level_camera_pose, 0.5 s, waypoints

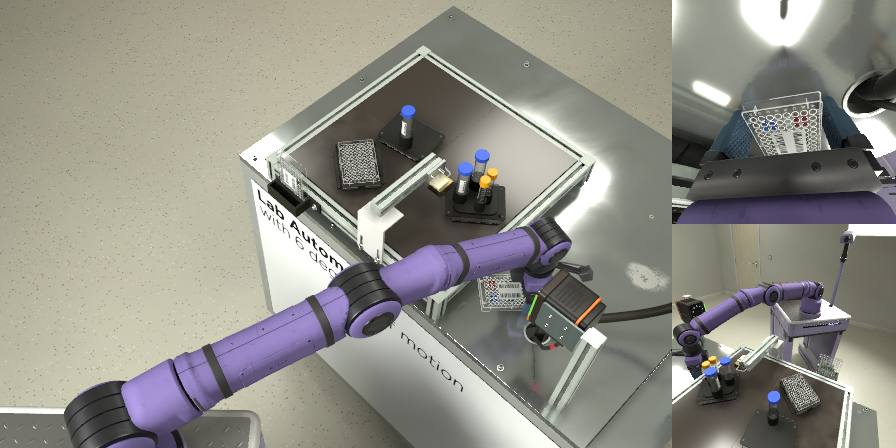R 394 1459 845, 0 100 0, 1 0 -100, 85. Camera 1475, -1 82 57, 100 1 0
R598865461500600500501500400085

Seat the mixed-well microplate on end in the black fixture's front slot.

R603855458500600500501500400075
